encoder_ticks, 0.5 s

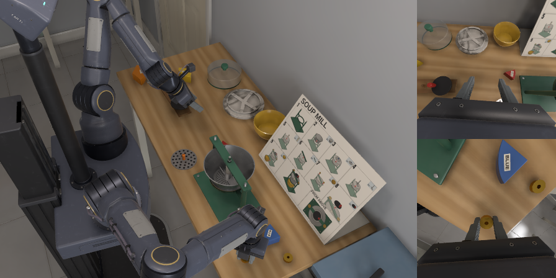R joints 69 52 62 105 104 -66 -26, 414 -382 47, 0 0 -100, 79 -61 0, 28. L joints 38 22 60 137 84 -48 97, 413 180 185, 57 7 -82, 12 -99 0, 54. Torso joints 538. Base. Camera 152 -863 1225, 19 63 -76, 96 -28 0
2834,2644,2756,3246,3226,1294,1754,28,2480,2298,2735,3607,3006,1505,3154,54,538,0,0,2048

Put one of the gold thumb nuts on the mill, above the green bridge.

2826,2505,2908,3335,3377,1216,1788,0,2487,2305,2744,3607,3003,1498,3155,54,538,0,0,2048
